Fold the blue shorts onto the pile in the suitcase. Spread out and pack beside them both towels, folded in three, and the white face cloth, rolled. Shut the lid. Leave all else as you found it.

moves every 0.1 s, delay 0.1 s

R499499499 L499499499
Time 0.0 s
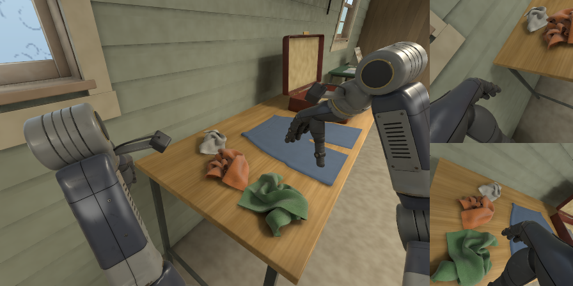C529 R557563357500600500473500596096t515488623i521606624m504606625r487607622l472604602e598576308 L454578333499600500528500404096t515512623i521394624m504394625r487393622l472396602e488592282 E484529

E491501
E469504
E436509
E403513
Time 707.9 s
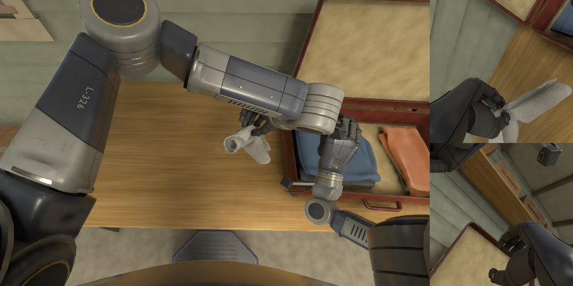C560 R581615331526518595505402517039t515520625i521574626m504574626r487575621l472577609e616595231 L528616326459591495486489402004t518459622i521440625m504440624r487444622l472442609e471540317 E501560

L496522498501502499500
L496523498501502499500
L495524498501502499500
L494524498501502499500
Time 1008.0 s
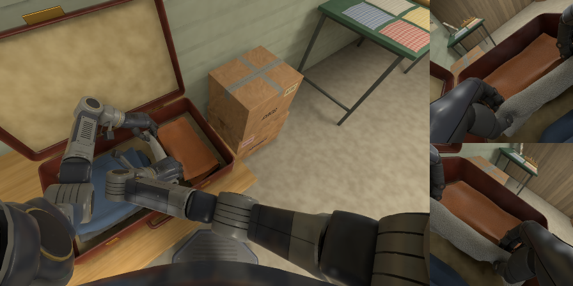C560 R461672319499599515579491561012t514535624i521562626m504562626r487558622l472557609e513613270 L437672356513599492410508456010t521464624i521438626m504440626r487445622l473444609e419617278 E501560

L501502499
hold
hold
R502500499 L501500499
R502501499501500499500 L501501499
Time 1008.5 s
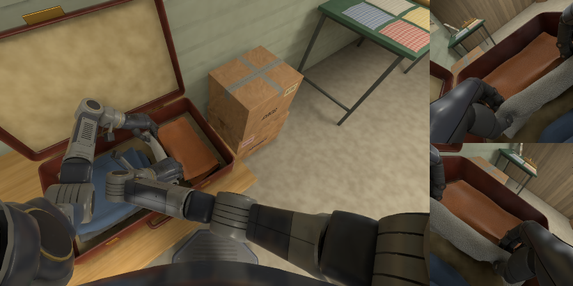C560 R460673320499599516579491561012t514535624i521562625m504562626r487558622l472557609e512612270 L437673356513599492410509456010t521464624i521438626m504440626r487445622l473444609e419617278 E501560

R502503500 L502502500501500499500
R502504500 L502503500
R502504499 L502504500
R502505499 L502504500
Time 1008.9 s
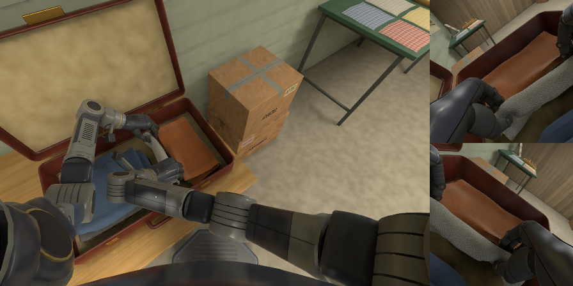C560 R461674320500599516578490561012t514535624i521562626m504562626r487558622l472557609e512612270 L438675357514599493411510456010t521463624i521437626m504440626r487445622l473444609e420617278 E501560

R502505499501500499500 L502504499
R502504499 L501504499501500499500
R502504499 L501505499
R501504499 L501504499
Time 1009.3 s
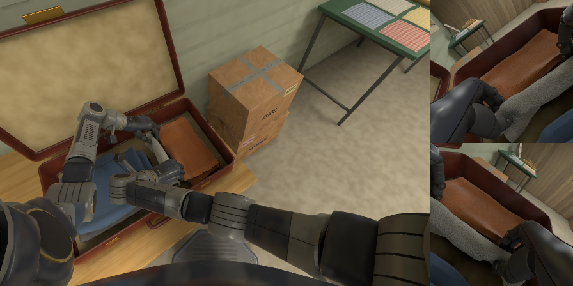C560 R461677320501599517578488561012t514535624i521562626m504562626r487558622l472557609e511611269 L438677357515599493411511456010t521463624i521437626m504440626r487445622l473444609e420617278 E501560

R500503498 L500503498
R498502497 L498502498
R497502497 L497502497
R497502496500500501500 L496502496500500501500
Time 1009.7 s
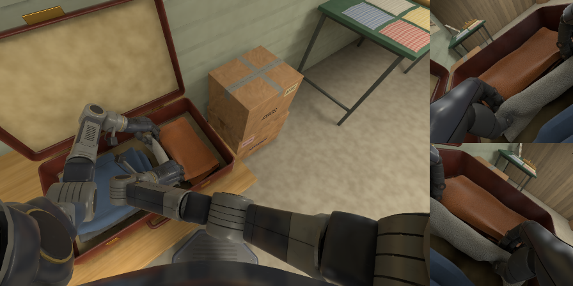C560 R461678320501599517578488561012t514535624i521562626m504562626r487558622l472557609e510611269 L437679356515599493411511456010t521463624i521437626m504440626r487445622l473444609e420617279 E501560

R497502496 L496502496499501501500
R497501496499501501500 L497501496499501501500
R497500497499501501500 L498500496499500501500
R497501497499500502500 L497500496499500502500
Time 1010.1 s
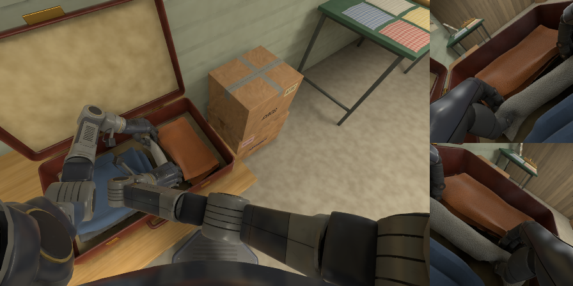C560 R459680319500599516579490561012t514535624i521562625m504562626r487558622l472557609e508609269 L435680355514599492410509457010t521463624i521437626m504440626r487445622l473444609e420617279 E501560

R498501496 L497500496499500502500
R498501496499500502500 L497501497499500502500
R498500497499500502500 L498501497499500502500
R499500497499500502500 L498500497499500502500
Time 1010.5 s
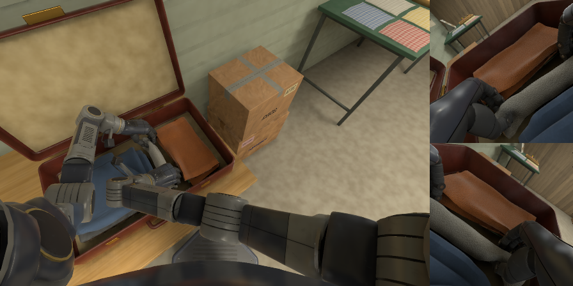C560 R457680317497599515579493561012t514535624i521562625m504562626r487558622l472557609e507609268 L434681354511599491410506456010t521464624i521438626m504440625r487445622l473444609e419617278 E501560

R499500497498500502500 L498500497499500502500
R499500498499500502500 L498500497499500502500
hold
R501499499500500501500
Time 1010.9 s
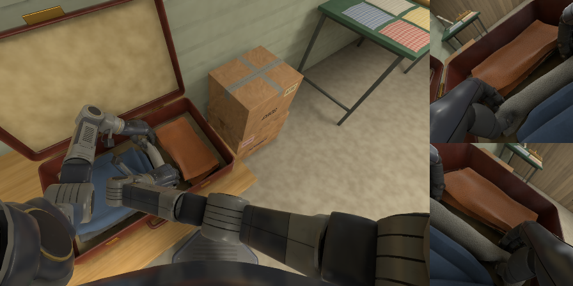C560 R456681317494599513579497561012t514534624i521562625m504562626r487558622l472557609e508609268 L432681353509599489410503456010t521464624i521438626m504441625r487445622l473444609e419617278 E501560

hold
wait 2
Rt502509497i500495498m501497498r500500499l500502500 Lt495492498i499507498m500502499r500499500l500498500
Rt502501499i500499499m501500499r500504500l500506500 L501499499t494500500i500502499m500498500r500494500l500494500
Rt501495500i500503500m500503499r500507500l499509500 Lt494506500i500499499m500496500r500493499l499491500
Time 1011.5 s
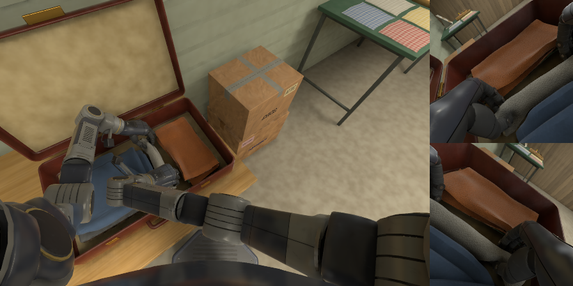C560 R456680317494599513579497561013t514534624i521562625m504562626r487558622l472558609e508610268 L432681353508599489410503456010t521464624i521437626m504440625r487444622l473443609e419617278 E501560

Rt501495500i500503500m500503500r500507500l500507500 Lt494506500i500499499m500496499r500492499l500492500
Rt501497500l500505500 Lt495505500
Rt501496500i499503500m500503500r500504499l501504500 Lt496504500i500498500m501496500r500496500l500496500
Ri499503500 Lt498504500i500497500l500497500
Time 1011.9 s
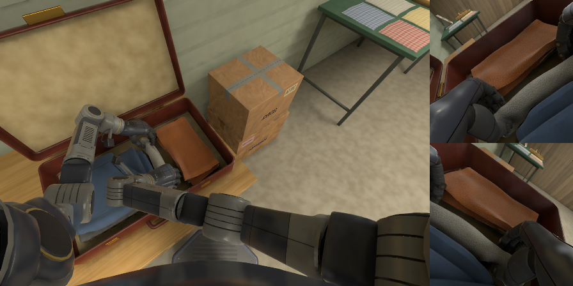C560 R456680317494599513579497561023t515528624i521566625m504566626r487566622l472567609e508610268 L432681353508599489410503456022t515472624i521435625m504435625r487435621l472434609e419617278 E501560

Rt500495500i499504500m500503500r500503500l500504500 Lt499505499i500496500m500497500r500496500l500496500
Rt500495500i500503500 Lt500503500i500496500
Rt500493501i501503500m500503500r500503500l500504500 L501499499t501502500i500497500m500497500r500496500l500496500
Rt500492501m500503500r500503500l500503500
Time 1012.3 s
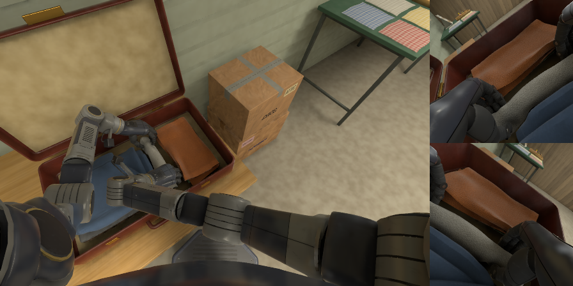C560 R456680317494599513579497561028t515526624i520570625m504569625r487569622l472571609e508610268 L432681353508599489410503456030t514476624i521431625m504432625r487432621l472430609e419617278 E501560

R501499498t500491501 L501498499t501500500
hold
Rt500490500i500502500m500502500r500503500l500503500 Lt501502500i500498500m500498500r500498500l500498500
R500499499t500490500 L501499499
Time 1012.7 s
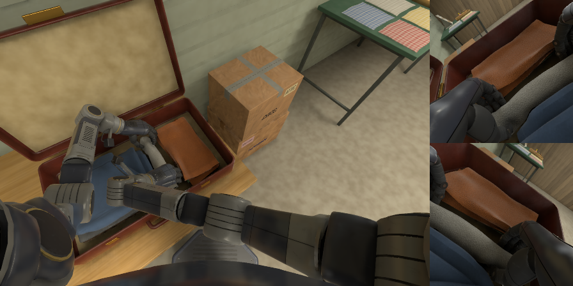C560 R456680317494599513579497561035t515522624i521572625m504572625r487572622l472574609e509610268 L432681353508599489410503456032t515477624i521429625m504430625r487429621l472427609e419617278 E501560

hold
hold
Rt501492500i500502500m500503500r500502500l500502500 Lt500502500i500498500m500498500r500498500l500498500
R501499499t502492500 L501498499
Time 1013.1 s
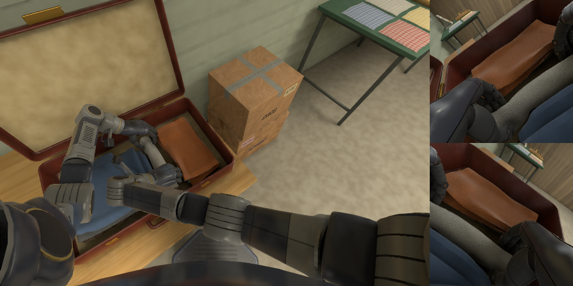C560 R456680317494599513579497561041t514518624i521574625m504574626r487575622l472577609e509610268 L432681353508599489410503456036t515479624i521428625m504428625r487427621l472425609e419617278 E501560

R501498499t502490500i500504500m500504500r500503500l500503500 L501497499t500503500i500497500m500497500r500497500l500497500
R501497499500500499500l500503500 L501497499
R501496499t501490500i500504500m500503500r500504500l500504500 L502496499t500503500i500497500m500497500r500497500l500497500
R500495499 L502495499t500503500
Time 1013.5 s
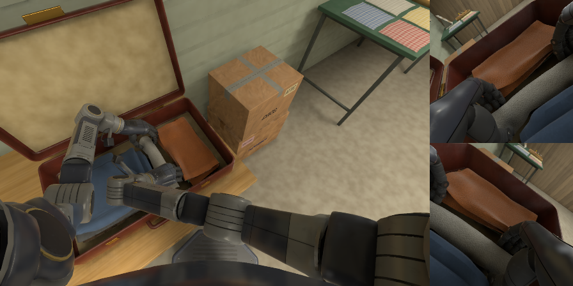C560 R456679317495599512579497561051t515512624i521578625m504579626r487578622l472581610e509610268 L433680353508599489410503456043t515482624i521424625m504424625r487424621l472422610e419617277 E501560

R501495499501500500500t501491500i500504500m500503500r500504500l500503500 L501495499t500503500i500497500m500497500r500497500l500497500
R501495499m500503500l500503500 L501495499501500499500t500503500m500497500
R502496499 L502495500
Rt500497500
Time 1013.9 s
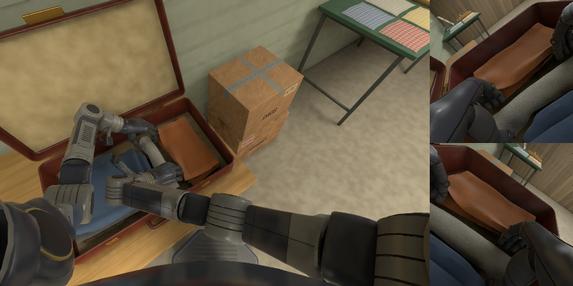C560 R456678317495599513579496561060t516507624i521582625m504582626r487582622l472585610e509611269 L433678354509599490410504456049t515485624i521421625m504421625r487421621l472419610e419617277 E501560

hold
R501499499t500500501
Rt500501501
Rt500503500l500499500 Lm500501500
R502499499t500503500i499498500m500499500r501494500l500493500 L500498498
R502498500t500508500i499496500m500497500 L499497498t500499500m499500500r501501500l500501500
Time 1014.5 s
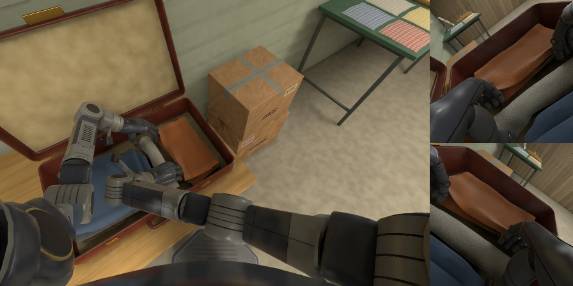C560 R456677317495599513579496561059t516508625i521582625m504582626r487582622l472584610e510611269 L433678354509599490410504456050t515486624i521421625m504421625r487421621l472419610e419617277 E501560

R502496500t499502500i500499500m500499500r500501500l500501500 L499496498i500501500m500501500
R502494500t499502500i500498500m500498500r500499500l500499500 L499494498t500498500i500502500m500502500
R503493500t499501500i500501500m500500499r500503500l501503500 L499492497t500495500m500501500r500505500l500505500e495498499
R502491499t500503500i500499500m500499500r500501500l500500499 L500491498t500498500i500502500m500502500r500502500l501501500
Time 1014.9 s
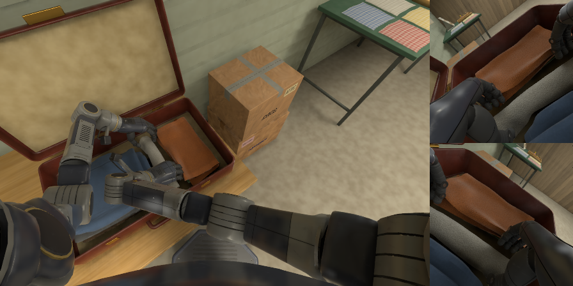C560 R457676317495599513579496561053t515512625i521579625m504580626r488579622l472580610e511611269 L432676353509599490410504456047t515484624i521422625m504422625r488422621l472420610e418617277 E501560

R501488499i500498500m500498500r500501500 L500488499t500496500i500502500m500501500r500505500l501505500
R502485499i500499500m500499500r500499500l500499500 L501484499t500499500m500502500r500499500l500500499
R502482499t500504500i500498500m500499500 L501481498t500497500i500502500m500501500r500499500
R501479499t500501500i501500500 L501479499t500501500i500501500l500498500
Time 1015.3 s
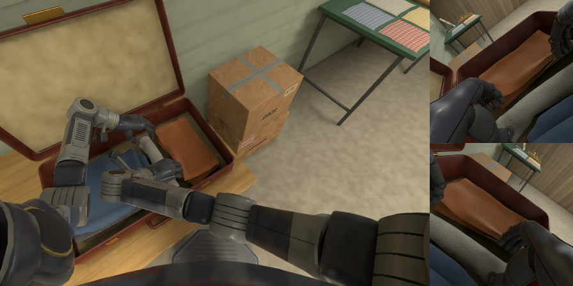C560 R457670317495599513579496561049t515514625i521578625m504578625r488580622l472581609e512612269 L432670353509599490410504456042t515481624i521424625m504424625r488425621l473424609e417617276 E501560

R501477499i500501500 L501478499
R501477500i500501500 L501477499
R501477500 L501477499
R501478499 L501477499
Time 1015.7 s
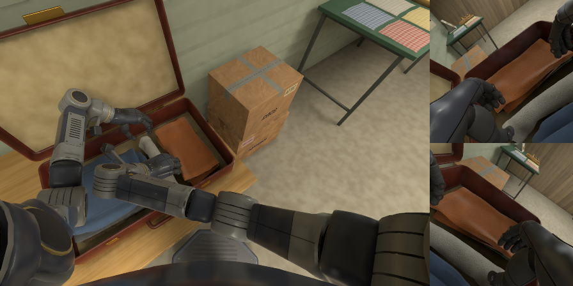C560 R457659318495599513579496561048t515515625i521579625m504578625r488579622l472581609e513612270 L432660353509599490410504456042t515482624i521425625m504424625r488424621l473422609e416616275 E501560

R501480499 L501479499
R501483499 L501483499
R501490499 L501490498
hold
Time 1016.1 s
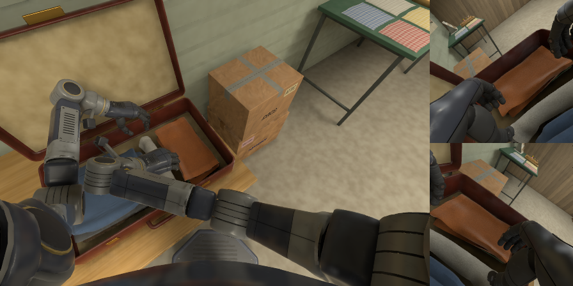C560 R457653318495599513579496561048t515515625i521579625m504578625r488579622l472581609e513612271 L432653353509599490410504456042t515482624i521425625m504424625r488424621l473422609e415615276 E501560

L501499499
hold
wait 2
R508496501501499499500 L501498497500499500500
R516493503501497498500 L501498495501497500500
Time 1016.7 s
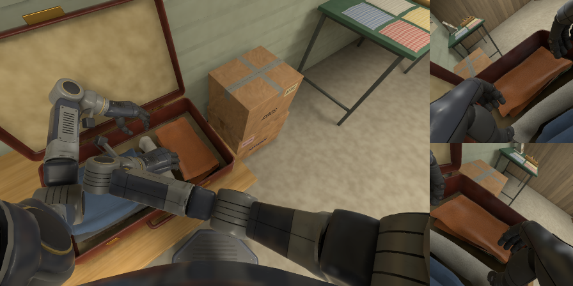C560 R457652318495599513579496561048t515515625i521579625m504578625r488579622l472581609e513612271 L432653353509599490410504456042t515482624i521425625m504424625r488424621l473422609e415615276 E501560

R520491504501497499500 L500498494501496500500
R522490504501497499500 L500497494501496500500
R524489505502496498500 L500497493501496500500
R526488506502496498500t500501500i500499500r500499500 L500498492501496500500
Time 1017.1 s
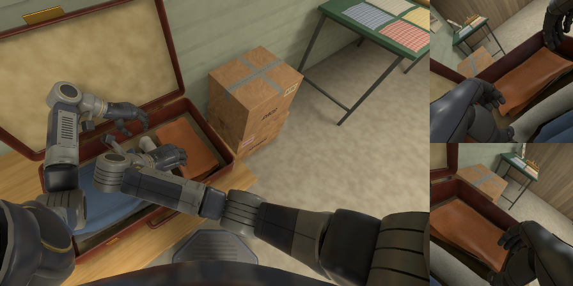C560 R466648320496599515576493565048t515515625i521579625m504578625r488579622l472581609e521617272 L432652351510599492413505451042t515482624i521425625m504424625r488424621l473422609e416618272 E501560

R528488506502496498500 L500497492502495500500
R530487506501496498500 L500497492502495500500
R532486507502496497500 L500497491502495500500
R533486508502495497500m500499500l500499500 L500497491502494500500
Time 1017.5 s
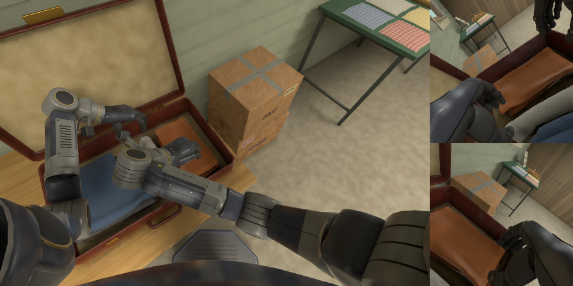C560 R479643323498599517571489570047t515516625i521578626m504578625r488578622l472581609e531622271 L431651348511599495417506445042t515482624i521425625m504424625r488424621l473422609e419621266 E501560

R535485508502494497500 L501497490501494500500
R537484508502495497500t500501500i500499500r500499500 L500497489501494500500e505506487
R538484508502495497500 L500496489502493500500
R539483509502494497500t500502500 L500496489502493499500
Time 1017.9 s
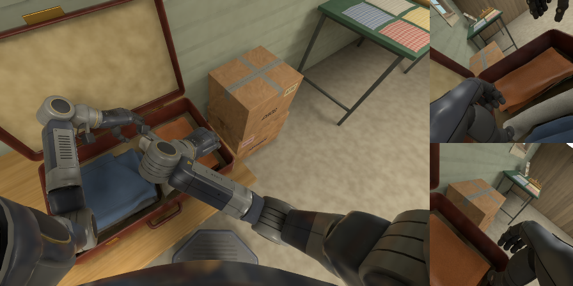C560 R494636327501598519564485575046t515517625i521577626m504577625r488578622l472580609e541626268 L431650344511599499423508437042t515482624i521425625m504424625r488424621l473422609e422624260 E501560

R540482509503494497500t500500499 L500497489502493499500
R541482509503494497500m500499500l500499500 L500497489502493500500
R542482510503494497500 L500496489502493500500
R543482510503494497500 L499496489502493500500
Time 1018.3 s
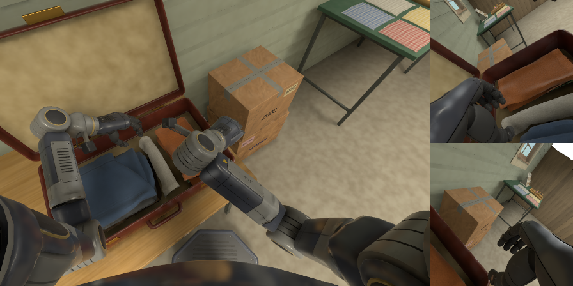C560 R509629331503597522557480580045t515517624i521577626m504577625r488578622l472580609e548628263 L431649340512599503429511430042t515482624i521425625m504424625r488424621l473422609e427627256 E501560

R543481510502494497500 L499496488502493500500
R543481510502495497500i500499500r500499500 L500496488502492500500
R544481510502496498500t500505500i500497500m500499500 L500497488502492500500
R544481509502496498500t500501501i500499500l500499500 L500496488502493500500
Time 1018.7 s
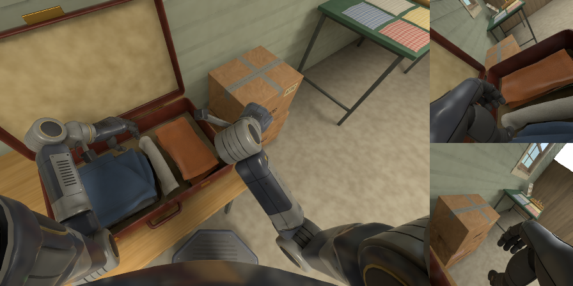C560 R528621336505597526549475584045t515517624i521577626m504576625r488577622l472579609e553630257 L430647336512599508438513423042t515482624i521425625m504424625r488424621l473422609e434629251 E501560

R543481509502495498500t500504500i500498500m500498500 L499496488502493500500
R542481510502495498500t500499500i500501500m499500500 L500496489502492500500
R542481510502496498500m500501500 L500497489502492500500
R542482509502496498500i500501500m500501500r500499500 L500497489502493500500
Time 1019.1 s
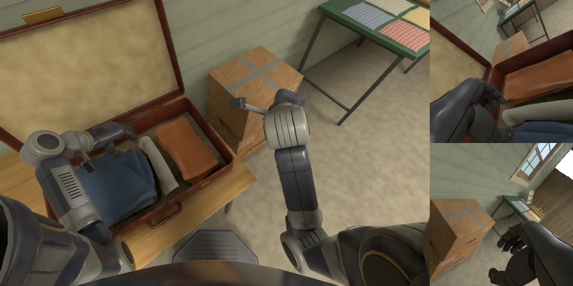C560 R547613341506596528542472586040t515520624i521575626m504575625r488577622l472578609e555630256 L429646332511599512447516417042t515482624i521425625m504424625r488424621l473422609e443630247 E501560

R541482509502496498500 L499497489502493500500
R539482509502496498500m500499500 L500496489502494500500
R538483509502497498500e512495518 L499497489502494500500
R537484508502497498500i500499500l500499500 L499497489502493500500
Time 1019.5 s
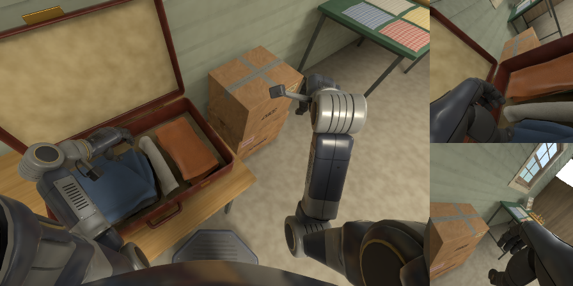C560 R566604346507595531535468588042t515518624i521576626m504575625r488576622l472578609e558628265 L429644327509598517457520412042t515482624i521425625m504424625r488424621l473422609e455630243 E501560

R535484507502497498500 L500497490502494499500
R533485507501497498500 L500497491502494499500
R531486507501497498500 L499498491501494500500
R530486507501497498500i500499500r500499500 L499498492501495500500
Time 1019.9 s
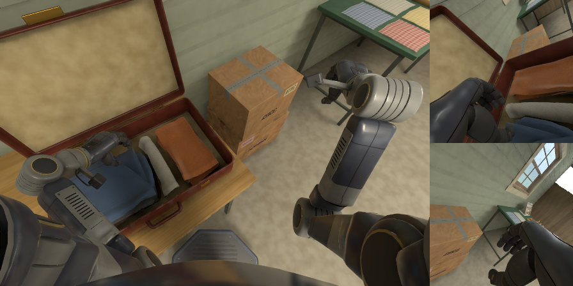C560 R580598349508594533530466589042t515518624i521575626m504575625r488576622l472577609e563626271 L428643324509597521465523409042t515482624i521425625m504424625r488424621l473422609e461629242 E501560

R528487506502497499500t500501500 L499497492501496500500
R526488505502497499500 L500497492501496500500
R523489505501498499500 L500498493502496500500
R521490504501498499500i500501500 L499498494502496500500
